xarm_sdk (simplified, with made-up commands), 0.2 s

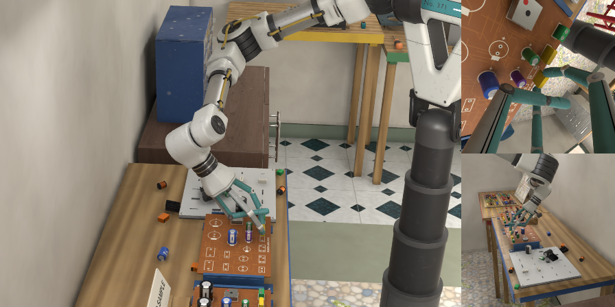R 410 -211 56, -43 44 -79, -55 56 62, 42, tips 0 46 164, 16 6 198, -18 7 198. Base. Camera 1498 844 1033, -61 -65 -45, -74 67 2
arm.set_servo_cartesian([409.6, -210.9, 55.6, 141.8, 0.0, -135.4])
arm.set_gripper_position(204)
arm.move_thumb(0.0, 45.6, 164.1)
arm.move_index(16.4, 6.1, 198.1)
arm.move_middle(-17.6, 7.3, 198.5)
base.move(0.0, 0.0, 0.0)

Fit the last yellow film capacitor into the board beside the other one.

arm.set_servo_cartesian([409.0, -211.4, 52.6, 141.0, 1.9, -136.4])
arm.set_gripper_position(129)
arm.move_thumb(0.0, 45.5, 163.3)
arm.move_index(1.5, 5.4, 194.0)
arm.move_middle(-2.6, 4.4, 194.4)
base.move(0.0, -0.2, 0.0)
